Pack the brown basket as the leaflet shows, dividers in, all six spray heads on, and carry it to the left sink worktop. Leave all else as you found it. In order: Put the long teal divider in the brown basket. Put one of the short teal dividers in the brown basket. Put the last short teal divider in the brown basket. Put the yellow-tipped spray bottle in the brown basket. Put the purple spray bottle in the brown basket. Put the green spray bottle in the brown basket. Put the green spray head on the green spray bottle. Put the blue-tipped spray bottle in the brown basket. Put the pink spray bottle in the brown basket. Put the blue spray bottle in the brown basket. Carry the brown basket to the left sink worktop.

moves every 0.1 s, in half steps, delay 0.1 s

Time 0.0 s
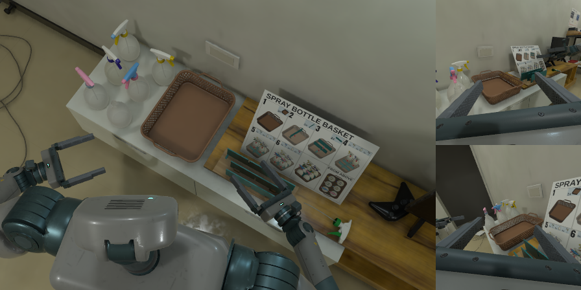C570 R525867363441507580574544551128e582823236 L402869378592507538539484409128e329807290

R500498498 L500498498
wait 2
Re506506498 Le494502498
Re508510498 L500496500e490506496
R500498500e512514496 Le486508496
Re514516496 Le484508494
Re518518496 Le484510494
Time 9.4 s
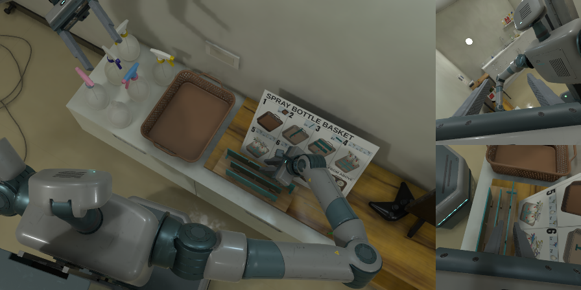C570 R542898376455586526550500586025e590809281 L432747397558511419426549454092e325727401

R498502500
R494516504
R488532506
R484548508
R484554508
R486552508
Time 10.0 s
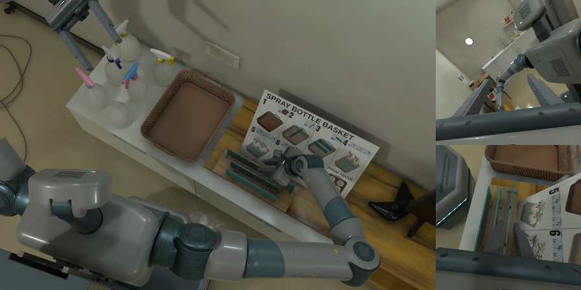C570 R541904377455586526550500586025e589813284 L432747397558511419426549454092e325727401

R488544506
R494526504
R496512502
R498504500
hold
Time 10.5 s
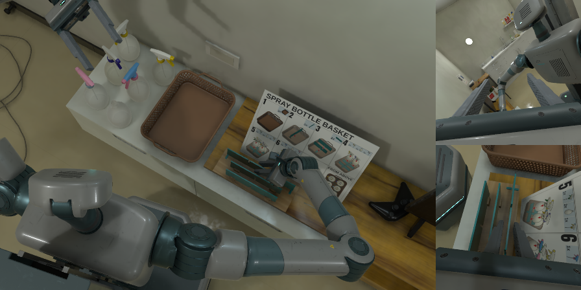C570 R539911378455586526550500586025e588817286 L432747397558511419426549454092e325727401

hold
R500498498500500500476
hold
hold
hold
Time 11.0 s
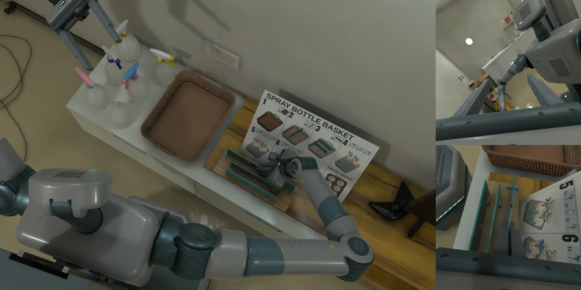C570 R539911378455586526550500586004e588817286 L432747397558511419426550454092e325727401

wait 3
Le496518510
Le490530514
R498496500 L496500498e486536516
R498474500 L480516494500496504500e470532504
R500446500 L462540486500490510500
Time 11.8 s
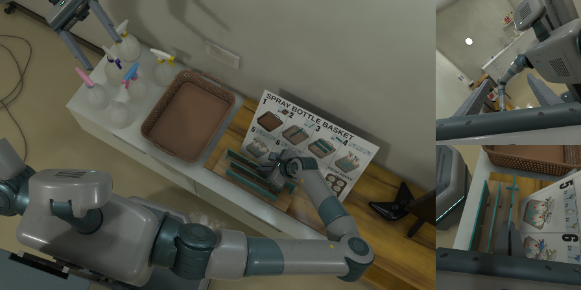C570 R539911378455586526550500586004e588816286 L432747397558511419426549454092e323732402

R500410502500492500500 L438568480500484518500
R496388506500480500500 L420588474500478524500
R468400510500466500500 L412600472500476526500
R434426512500458500500 L408606470500474528500
R400456514500454500500 L406608470500476528500
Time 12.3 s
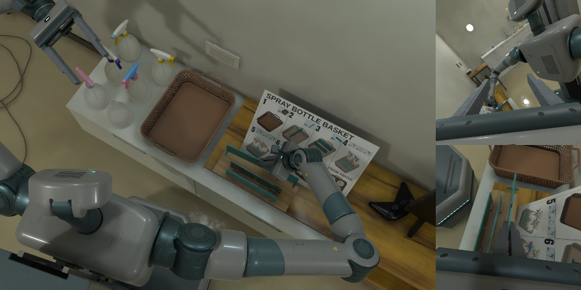C570 R537894379453586521540500592004e590811288 L418763393566519427427539444092e302740391

R382474514500452500500e486530590 L406608470500476530500
R374482516500452500500 L406608470500476530500
R374484520500452500500 L406608470500476530500
R390486524500456502500 L414600472500478526500
R408488526500462502500 L424586476500480524500
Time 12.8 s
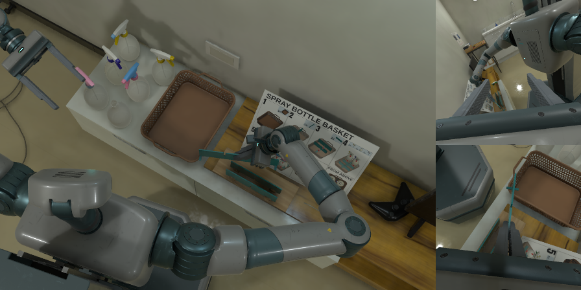C570 R512889382449586503506500600004e585818308 L399786387573532440433523430092e280759373

R424490528500466500500 L434576478502484522500
R436492528500470500500 L442566480502486520500
R446490530500472500500 L448562482500488518500e484706466
R452492530500474500500 L452558484500488516500
R454492530502476500500 L454556484500488516500
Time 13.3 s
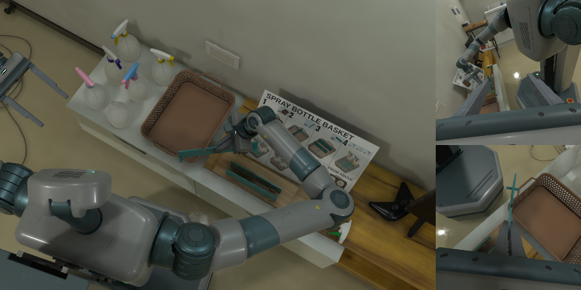C570 R497887388449585491483500599004e578823325 L385801383575543449439514422092e273799363

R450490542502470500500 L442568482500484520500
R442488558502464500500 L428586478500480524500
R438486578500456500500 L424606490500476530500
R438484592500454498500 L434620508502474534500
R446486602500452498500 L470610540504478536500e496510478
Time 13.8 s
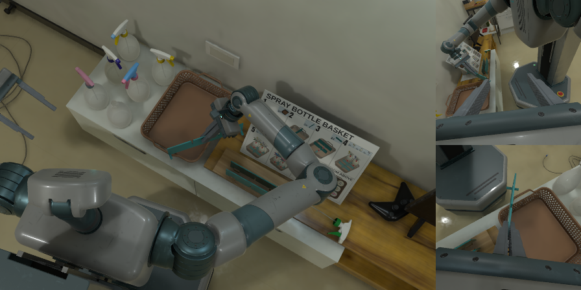C570 R486885399452585479459500591004e564824347 L372819380574554460449506414092e276826349

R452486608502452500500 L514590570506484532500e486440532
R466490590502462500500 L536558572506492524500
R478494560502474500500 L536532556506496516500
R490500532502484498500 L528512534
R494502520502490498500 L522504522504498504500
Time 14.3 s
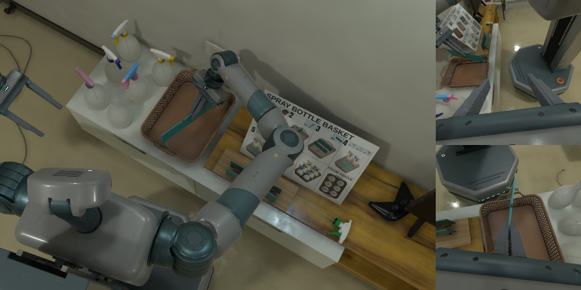C570 R477883418460585466435500576004e546821367 L374834392566568467456499410092e274814357

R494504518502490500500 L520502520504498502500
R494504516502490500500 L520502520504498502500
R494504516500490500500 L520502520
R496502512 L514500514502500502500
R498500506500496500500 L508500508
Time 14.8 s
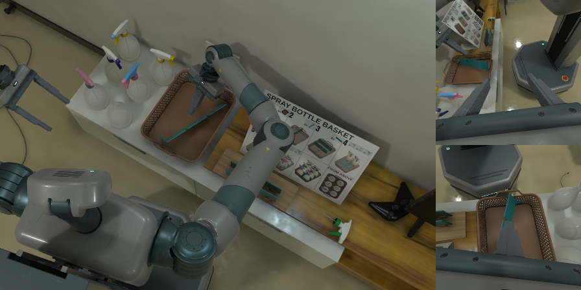C570 R476884421463586463429500571000e540820371 L379835396565570469457500410092e274804362

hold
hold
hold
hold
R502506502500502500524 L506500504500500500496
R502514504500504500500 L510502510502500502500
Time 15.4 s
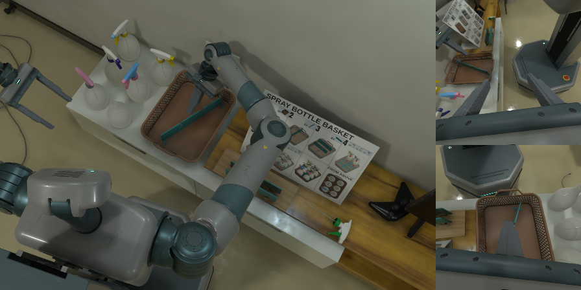C570 R476885422464586463429500570000e540820372 L379835397564570469457500410092e274802363

R502522508500506500500 L514504516
R502524508502506500500 L516504516502500504500e510484528
R502522508502506500500 L516504516e516524528
R502522508502506500500 L516504518502500504496e522560530
R504532512500510498500 L526510530502500504500e544604548
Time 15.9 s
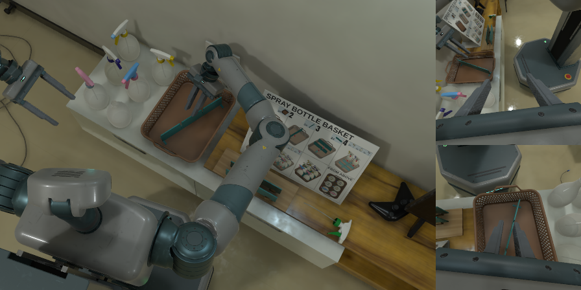C570 R476889424462586465431500573024e538822371 L382836401563571470457500410083e275800368

R504546518502514498500 L542516548504500508500e572634572
R506558522502516498500 L558522564506498510496e592628590
R506568524502516500500 L572524578506498512500
R504576520502516500500 L580526588508500514495
R498578512502512498500 L584530594508500514500
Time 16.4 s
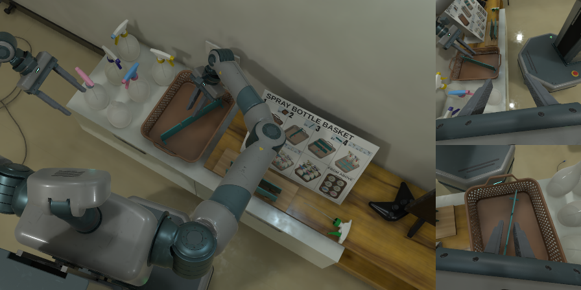C570 R477900428460586469439500579024e535828371 L392841413559576472457499410074e293823386

R492576502 L586530598508500516496
R488568494 L586532598508498516500
R490558492 L586530598510498516496
R494538492 L584532598510498514500
R496520496502500500476 L584532598510498514496
